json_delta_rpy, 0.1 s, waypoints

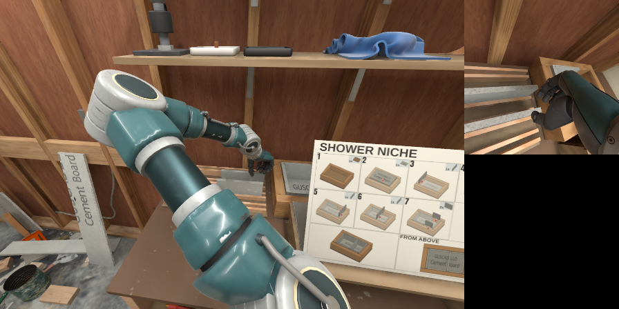R 229 -635 156, 5 -2 -100, -35 -94 0, 26, tips 15 26 124, 21 68 125, 4 67 125, -12 68 122, -27 69 109. Base. Head -66 33. Camera 89 -86 601, 34 -76 -55, -91 -41 0

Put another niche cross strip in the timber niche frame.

{"arm": {"position": {"x": 25.6, "y": 12.6, "z": 0.8}, "rotation": {"roll": 0.4, "pitch": 0.7, "yaw": 9.5}, "grip": 0.28, "thumb": {"thumb_x": 0.0, "thumb_y": 0.1, "thumb_z": 0.0}, "index": {"index_x": 0.0, "index_y": 1.0, "index_z": 0.1}, "middle": {"middle_x": 0.0, "middle_y": 0.2, "middle_z": 0.1}, "ring": {"ring_x": 0.0, "ring_y": -0.8, "ring_z": 0.0}, "little": {"little_x": -0.1, "little_y": 0.2, "little_z": 0.0}}, "base": {"forward": 0.0, "left": -0.4, "turn_left": 0.0}, "head": {"pan": 0.9, "tilt": 0.2}}
